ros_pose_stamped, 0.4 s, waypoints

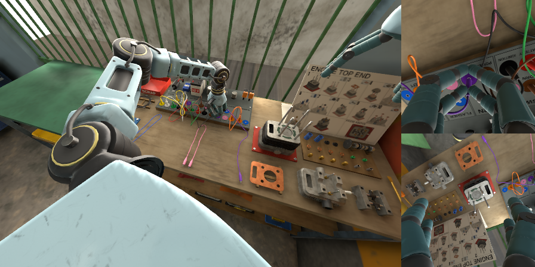R 547 -25 1226, 0 0 -100, 0 100 0, 112, tips 19 -66 131, 19 66 131, -19 66 131, -19 -66 131. L 535 333 885, 3 -4 -100, -9 99 -5, 0, tips 19 7 130, 19 -6 130, -19 -8 130, -19 8 130. Base. Head 43 54. Camera 107 51 1398, 43 40 -81, 68 -74 0
right_pose: {position: {x: 0.5469, y: -0.0250, z: 1.2262}, orientation: {x: 0.000, y: -1.000, z: 0.001, w: 0.000}}
right_gripper: {position: 0.1117}
right_thumb: {thumb_x: 0.0186, thumb_y: -0.0659, thumb_z: 0.1312}
right_index: {index_x: 0.0186, index_y: 0.0657, index_z: 0.1312}
right_middle: {middle_x: -0.0186, middle_y: 0.0657, middle_z: 0.1312}
right_ring: {ring_x: -0.0186, ring_y: -0.0657, ring_z: 0.1312}
left_pose: {position: {x: 0.5348, y: 0.3333, z: 0.8848}, orientation: {x: -0.047, y: 0.999, z: -0.023, w: 0.013}}
left_gripper: {position: 0.0000}
left_thumb: {thumb_x: 0.0185, thumb_y: 0.0066, thumb_z: 0.1305}
left_index: {index_x: 0.0186, index_y: -0.0063, index_z: 0.1303}
left_middle: {middle_x: -0.0186, middle_y: -0.0080, middle_z: 0.1303}
left_ring: {ring_x: -0.0186, ring_y: 0.0082, ring_z: 0.1298}
base: {forward: 0.0000, left: 0.0000, turn_left: 0.000}
head: {pan: 0.744, tilt: 0.938}

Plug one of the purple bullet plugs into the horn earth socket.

right_pose: {position: {x: 0.5478, y: -0.0245, z: 1.2260}, orientation: {x: 0.000, y: -1.000, z: 0.001, w: 0.001}}
left_pose: {position: {x: 0.5357, y: 0.3338, z: 0.8977}, orientation: {x: -0.049, y: 0.998, z: -0.012, w: 0.029}}
left_gripper: {position: 0.0133}
left_thumb: {thumb_x: 0.0185, thumb_y: 0.0142, thumb_z: 0.1309}
left_index: {index_x: 0.0186, index_y: -0.0148, index_z: 0.1311}
left_middle: {middle_x: -0.0186, middle_y: -0.0157, middle_z: 0.1313}
left_ring: {ring_x: -0.0186, ring_y: 0.0160, ring_z: 0.1309}
base: {forward: 0.0000, left: -0.0001, turn_left: 0.000}
